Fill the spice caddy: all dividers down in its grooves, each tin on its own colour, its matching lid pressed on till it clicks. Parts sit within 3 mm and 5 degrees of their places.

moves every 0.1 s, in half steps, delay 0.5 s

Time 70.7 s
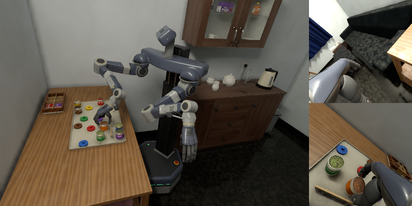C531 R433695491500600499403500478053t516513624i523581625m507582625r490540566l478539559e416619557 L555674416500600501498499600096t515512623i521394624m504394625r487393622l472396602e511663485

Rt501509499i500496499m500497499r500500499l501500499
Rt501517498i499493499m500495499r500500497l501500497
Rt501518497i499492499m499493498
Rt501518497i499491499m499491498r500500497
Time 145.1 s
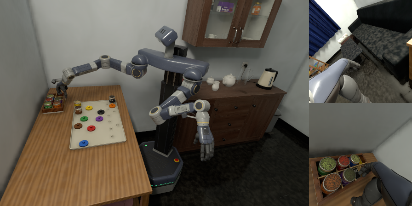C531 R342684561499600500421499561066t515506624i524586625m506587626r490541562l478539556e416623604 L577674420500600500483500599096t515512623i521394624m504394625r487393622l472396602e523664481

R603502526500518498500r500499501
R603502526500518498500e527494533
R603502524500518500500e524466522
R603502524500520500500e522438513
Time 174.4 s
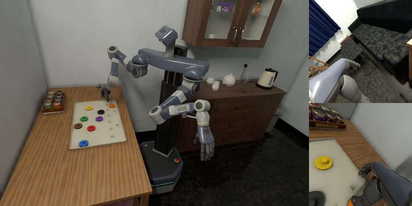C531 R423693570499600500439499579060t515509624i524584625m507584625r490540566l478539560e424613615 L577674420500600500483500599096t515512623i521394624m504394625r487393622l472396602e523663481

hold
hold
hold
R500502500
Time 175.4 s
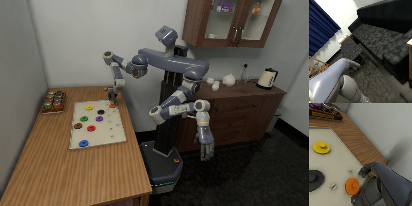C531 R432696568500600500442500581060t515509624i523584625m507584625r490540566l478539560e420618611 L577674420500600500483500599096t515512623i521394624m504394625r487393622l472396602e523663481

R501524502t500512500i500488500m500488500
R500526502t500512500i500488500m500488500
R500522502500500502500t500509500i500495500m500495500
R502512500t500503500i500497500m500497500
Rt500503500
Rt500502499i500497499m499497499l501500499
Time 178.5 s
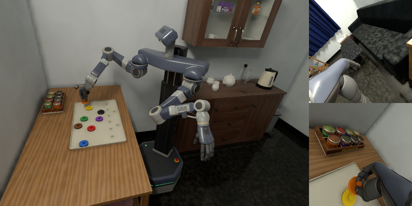C531 R378688554501600500426501567010t515535623i523559625m507560625r490541557l478541552e420609606 L577674420500600500483500599096t515512623i521394624m504394625r487393622l472396602e523663481

R409496476500490502500
R432508484500492502500
R457514490
R481512495
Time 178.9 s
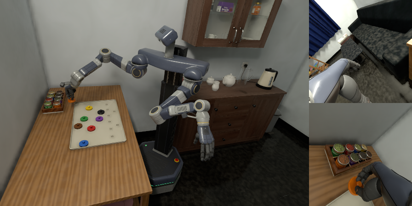C531 R351683548501600500419501559010t515535623i523559625m507559625r490543556l478542551e414611595 L577674420500600500483500599096t515512623i521394624m504394625r487393622l472396602e523663481

R498504500500498502500t500512496i499494498m499493497
Rt500509498i500495499m499494498
hold
hold
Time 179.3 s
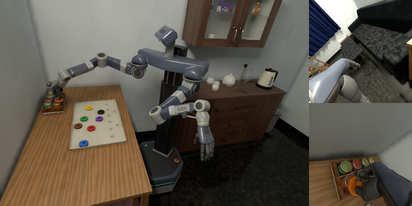C531 R333683543501600500415501553010t515535623i523559625m507559625r490543556l478542551e411618584 L577674420500600500483500599096t515512623i521394624m504394625r487393622l472396602e523663481

Ri499496498m500495498
hold
hold
R504496499
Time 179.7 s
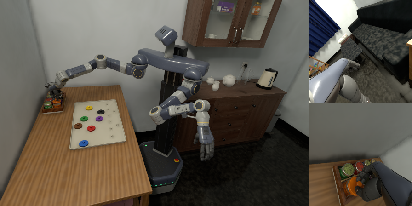C531 R332684543500600499415501552010t515534624i524559625m506559625r490543556l478542551e411618584 L577674420500600500483500599096t515512623i521394624m504394625r487393622l472396602e523663481

hold
hold
R502498500
R500498500
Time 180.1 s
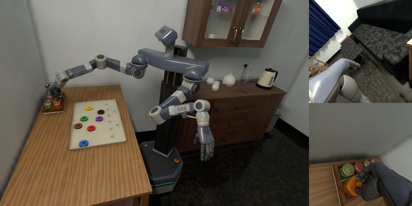C531 R332684542500600500415500552010t515534624i524559625m506559625r490543556l478542551e411618584 L577674420500600500483500599096t515512623i521394624m504394625r487393622l472396602e523663481

R498500501502500500500
R498504501
R500510500
R502516500500500502500e497506493
R503522503e499506496
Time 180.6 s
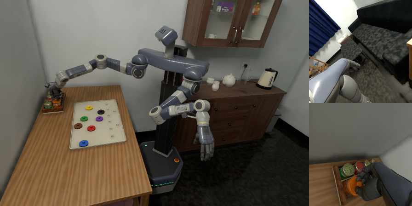C531 R332684542500600500415500552010t515534624i524559625m506559625r490543556l478542551e411618584 L577674420500600500483500599096t515512623i521394624m504394625r487393622l472396602e523663481

R503526503
R504532501t500511496m500495498
R502536500t501513496i499495499m500494498
Rt502515495m500493497
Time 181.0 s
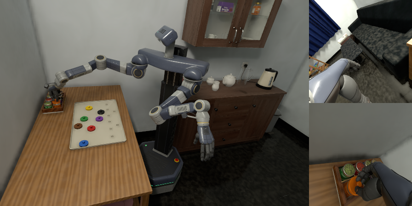C531 R331686542500600500415500552010t515534624i524559625m506559625r490543556l478542551e410619582 L577674420500600500483500599096t515512623i521394624m504394625r487393622l472396602e523663481

R501524502i499494498
R501508502
R501500502
R503498503
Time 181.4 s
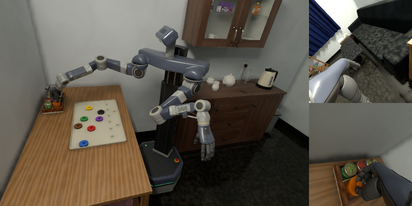C531 R331688542498600500415498552010t515534624i524559624m506559625r490543556l478542551e410621582 L578674420499600500483499599096t515512623i521394624m504394625r487393622l472396602e523663481

hold
hold
hold
Rt501508498i499497499m500496499
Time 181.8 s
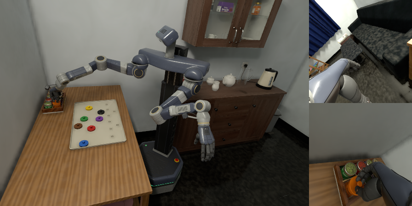C531 R331688542499600500415499552009t515535623i524558624m506559624r490543556l478542551e410620582 L577674420499600501483499599096t515512623i521394624m504394625r487393622l472396602e523664481

R501502502t499500500i500499500m500499500
R502500500t500498500i500501500m500502500
Rt500498500i500503500m500503500
R504496501t500497500i500504500m500504500
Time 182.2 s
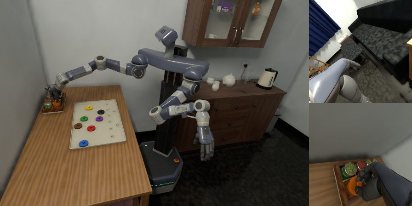C531 R331688542499600500415499552011t515534624i524559625m506559625r490543556l478542551e410620583 L577674420500600500483500599096t515512623i521394624m504394625r487393622l472396602e523663481

R504486501t500493500i500508500m500508500r500499502l500499501
R507468497t500492500i500507500r501496503l500500503
R517456490500496500500m500506500r500499505l500499503
R541464467500490500500i500503501r500499504l501498506e505468505
R564480445500484500500r500500507e505472505
R579500435500480500500r500499505l500500503e503482503
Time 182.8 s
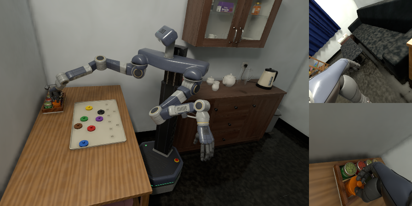C531 R331687542500600500415500552019t515530624i524564625m506564625r490543556l478542551e411620583 L577674420500600500483500599096t515512623i521394624m504394625r487393622l472396602e523663481

R582514431500478500500r500500504l500500502e501492496
R582520431500478500500r500500502e498498489
R582522431500478498500e496506483
R582524431500478498500e494506472
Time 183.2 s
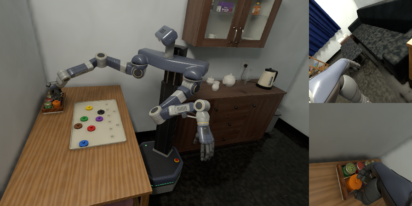C531 R339681535499600500411499546031t515524624i524570625m506570625r490541562l478539557e412614585 L577674420500600500483500599096t515512623i521394624m504394625r487393622l472396602e523663481

R582524431500480500500l501500501e495506470
R582522431498480500500e494510464
R580522431498478500500e495510460
R577524434500478500500e496510456
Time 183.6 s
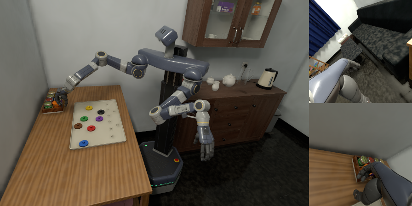C531 R357685520499600500405499531031t515524624i524570626m506570625r490540566l478539559e412613583 L577674420500600500483500599096t515512623i521394624m504394625r487393622l472396602e523663481

R572524441500482500500
R555524458500486498500
R535522473500490498500
R517514488
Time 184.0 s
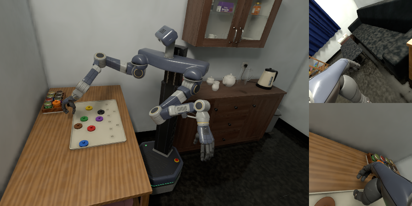C531 R375690505499600500401499515031t515524624i524570626m506570625r490540566l479539560e411614576 L577674420500600500483500599096t515512623i521394624m504394625r487393622l472396602e523663481

hold
hold
hold
hold
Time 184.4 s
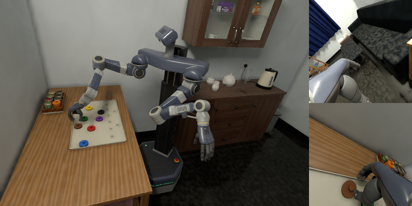C531 R386695496500600500400500505031t515524624i524570626m506570625r490540566l479539560e410617570 L577674420500600500483499599096t515512623i521394624m504394625r487393622l472396602e523663481

hold
hold
R500498502
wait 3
R506510501500500502500t500503501i500494500m500496501
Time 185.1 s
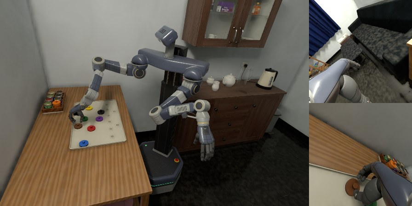C531 R387696495500600500400500504031t515524624i524570626m506570625r490540566l479539560e410618568 L577674420500600500483500599096t515512623i521394624m504394625r487393622l472396602e523663481

R508524502
R506528499t500504500i500494499m500496500e499510494
R502522500t500505500i500494500m500494500
R502510500t500505500i500495500m500494500
Rt500504500i500495500
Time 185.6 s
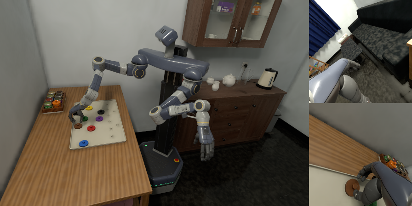C531 R387696495500600500400500504031t515524624i524570626m506570625r490540566l479539560e410618568 L577674420500600500483500599096t515512623i521394624m504394625r487393622l472396602e523663481

Rt500505500i499494500m500494500
Rt500505500i499494500m500494500
Rt500500499i500499500m500494500
Rt500507498i499497498m500498498r500500499l500500499
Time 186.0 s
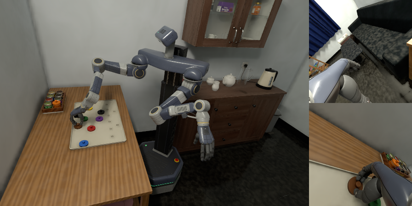C531 R387702495500600500400500504019t515529624i524562626m506564626r490540566l479539560e410621567 L577674420500600500483499599096t515512623i521394624m504394625r487393622l472396602e523664481

Rt501515495i499495497m500496496r500500497l500500497
R501496502t501518494i499494497m500496496
R498480508t501516495i499493498m500494497r500500497
R490462518m499493497r500500497l501501498
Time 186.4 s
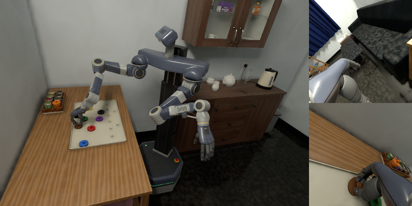C531 R387702495499600500400499504012t515531625i524557626m506558626r490540566l479539560e410621567 L577674420500600500483500599096t515512623i521394624m504394625r487393622l472396602e523664481

R472456539m499492497l501501498
R457458562i498492497r500500497l501501498e505470559
R448466574t502515495r500500497l500500498e509470568
R442472579i498491497l500500498e512480571
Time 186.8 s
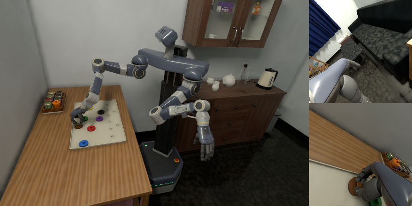C531 R387702495500600500400500504010t515533624i524557625m506559625r490540564l479539557e410620568 L577674420500600500483499599096t515512623i521394624m504394625r487393622l472396602e523664481

R442476581t502516495r500501497l500500498e516486572
R442476581l500501498e519486568
R442478581e521484560
R442476581e522490557
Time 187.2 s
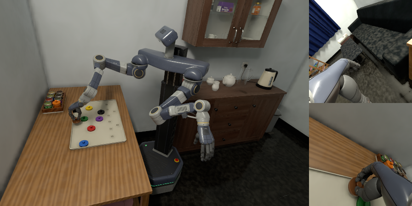C531 R380693505499600500400499504009t515533624i524557625m506558625r490540561l479541555e411613580 L577674420499600500483500599096t515512623i521394624m504394625r487393622l472396602e523663481

R442476581r499501499l500501499e521494550
R442476581e520496544
R442478581e519498540
R442482581500500502500t501516495r500501499e516506535
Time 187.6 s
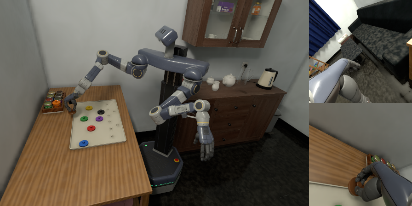C531 R366688522500600500400500504009t515534624i524557626m506558625r490541558l479541552e415610595 L577674420500600500483500599096t515512623i521394624m504394625r487393622l472396602e523663481

R442488581e515508530
R441492583e509518523
R441496583e506522518
R442498581e502524511
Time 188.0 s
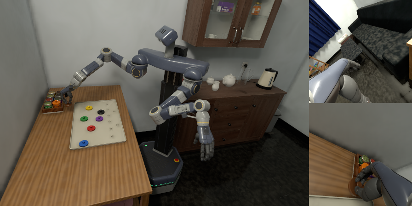C531 R354684537500600500400500504009t515534624i524557626m506558625r490542557l478542551e418609603 L577674420500600500483500599096t515512623i521394624m504394625r487393622l472396602e523663481

R441498583e501526506
R442498581e494532499
R445500577e492534492
R450502570e487532485
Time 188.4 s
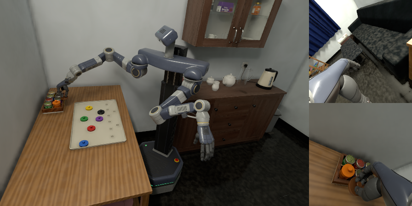C531 R339681557500600500400500504009t515534624i524556626m506558625r490542556l478542551e422613611 L577674420500600500483499599096t515512623i521394624m504394625r487393622l472396602e523663481

R463508553e490526483
R478512534e491522486
R490508516e496514491
Re499506496
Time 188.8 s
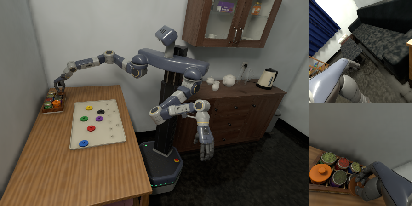C531 R325682575500600500400500504009t515534624i524556626m506558625r490542556l478542551e421619611 L577674420500600500483500599096t515512623i521394624m504394625r487393622l472396602e523663481

R504498501
hold
hold
hold
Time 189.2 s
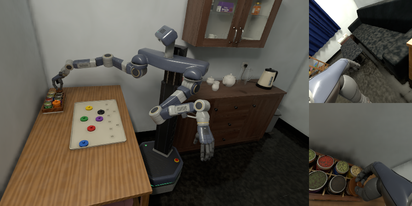C531 R318684585500600500400500504009t515534624i524556626m506558625r490542556l478542551e419624609 L577674420500600500483499599096t515512623i521394624m504394625r487393622l472396602e523663482

hold
R502496499
hold
Ri497491496r500501500
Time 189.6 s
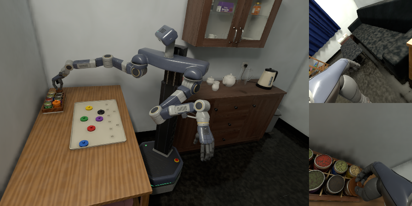C531 R317684585499600500400499504009t515534624i524556626m506558625r490542556l478542551e419624609 L577674420500600500483500599096t515512623i521394624m504394625r487393622l472396602e523663482

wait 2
R504508501498500500500
R502518500
R502524500
R502524500
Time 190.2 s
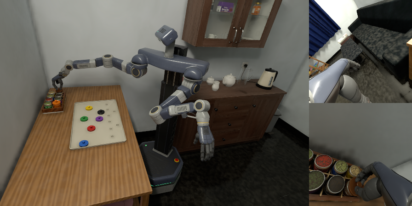C531 R317684585499600500400499504009t515534624i524556625m506558625r490543556l478542551e419624609 L577674420500600500483500599096t515512623i521394624m504394625r487393622l472396602e523663482

R502526500t501511497i499493498m500495498
R504536501t501513496m500495498
R504536501t502515495m500493497
R501532502t502517495i498492497
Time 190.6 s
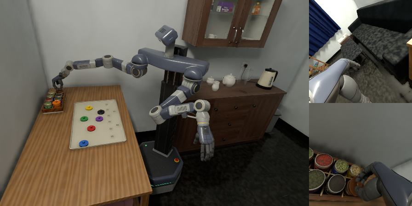C531 R317687585500600499400500504009t515534624i523557625m506558625r490543556l478542551e419626608 L577674420500600500483500599096t515512623i521394624m504394625r487393622l472396602e523663482

R501518502m500492497
R501502502e500490500 Le500500498
R501500502
R504500501
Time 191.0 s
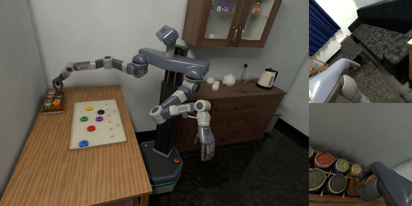C531 R317688585498600499400498504009t515534624i524556625m506558625r490543556l478542551e418628608 L578674420499600500483499599096t515512623i521394624m504394625r487393622l472396602e523663482

hold
hold
R501502502t501512496i499494498m500494497
Rt500504499i500498499m500498499
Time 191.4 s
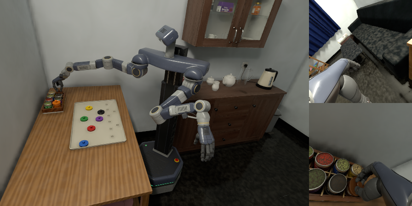C531 R317688585500600500400500503009t515533624i524556625m506558625r490543556l478542551e418626608 L577674420500600501483499599096t515512623i521394624m504394625r487393622l472396602e523663482

Rt500499500i500501500m500501500
R504500501t500498500i500502500m500502500
R504496501t500497500i499503500m500504500
R504488501t500496500i500504500m500505500
R508470500t500491500i500513500m500510500r500498503l501498503
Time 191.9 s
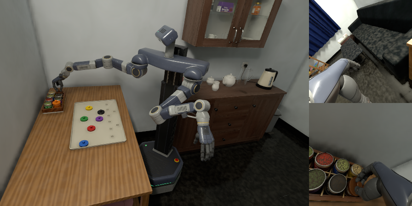C531 R317688585499600499400499503009t515533624i524556625m506558625r490543556l478542551e418626608 L577674420500600500483500599096t515512623i521394624m504394625r487393622l472396602e523663482

R518456494500500500500t500494500i500511500r500499503l500499503
R546460480500502500500i500507500m501505500r500498506l500499504
R576476467500506500500l500499502e533448543
R593496463500508500500l501497504
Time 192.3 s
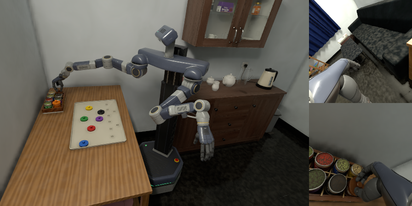C531 R317687585500600499400500504016t515530624i524560625m506562625r490543556l478542551e419625608 L577674420500600500483500599096t515512623i521394624m504394625r487393622l472396602e523663482

R598508460500508498500r500500502l501499504
R598514458500508498500r500500502e529468525
R598514458500508498500r500500502l500500502e524468518
R598514458499506498500r500500502l500500501e520474513
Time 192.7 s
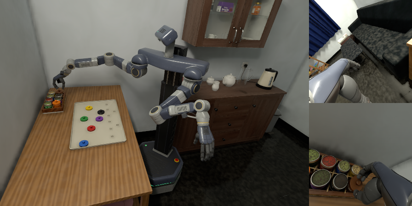C531 R326680581499600500400499506031t515524624i524570625m506570625r490541562l478541555e423617615 L577674420500600500483500599096t515512623i521394624m504394625r487393622l472396602e523663481

R599514456499506498500e514484510
R598516458500508500500e508500508
R598514458500508500500e501504502
R598514458500508498500e495502497
